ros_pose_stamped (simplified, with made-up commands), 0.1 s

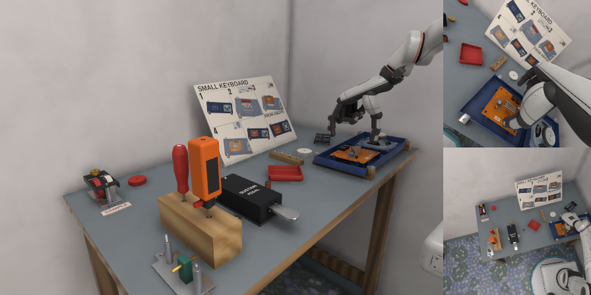R 484 -69 99, 0 0 -100, 98 18 0, 72, tips 21 2 177, 22 129 178, 9 62 106, -14 57 94, -30 55 84. Camera 55 762 364, 77 -55 -33, -59 -80 -4
pose: {position: {x: 0.4842, y: -0.0690, z: 0.0989}, orientation: {x: 0.639, y: 0.769, z: 0.000, w: 0.001}}
gripper: {position: 0.0716}
thumb: {thumb_x: 0.0214, thumb_y: 0.0024, thumb_z: 0.1765}
index: {index_x: 0.0218, index_y: 0.1285, index_z: 0.1780}
middle: {middle_x: 0.0087, middle_y: 0.0621, middle_z: 0.1057}
ring: {ring_x: -0.0139, ring_y: 0.0572, ring_z: 0.0936}
little: {little_x: -0.0305, little_y: 0.0553, little_z: 0.0844}

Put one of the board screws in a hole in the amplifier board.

pose: {position: {x: 0.4938, y: -0.0568, z: 0.1005}, orientation: {x: 0.595, y: 0.804, z: 0.000, w: 0.001}}
gripper: {position: 0.0549}
thumb: {thumb_x: 0.0214, thumb_y: 0.0154, thumb_z: 0.1765}
index: {index_x: 0.0218, index_y: 0.1155, index_z: 0.1780}
middle: {middle_x: 0.0087, middle_y: 0.0621, middle_z: 0.1056}
ring: {ring_x: -0.0139, ring_y: 0.0573, ring_z: 0.0936}
little: {little_x: -0.0302, little_y: 0.0553, little_z: 0.0846}
